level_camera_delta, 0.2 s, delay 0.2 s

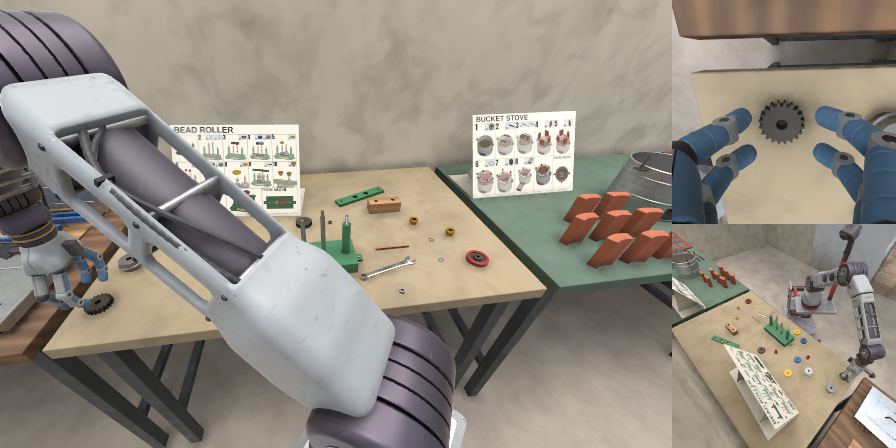R -561 473 386, 0 100 0, -14 0 99, 53, tips 18 -35 147, 18 34 147, -18 35 147, -18 -34 147. Head -56 37. Camera 530, 0 60 80, 100 0 0

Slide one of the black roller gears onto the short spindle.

R507529499500500500501t500500500i500500500m500500500r500500500 E501500
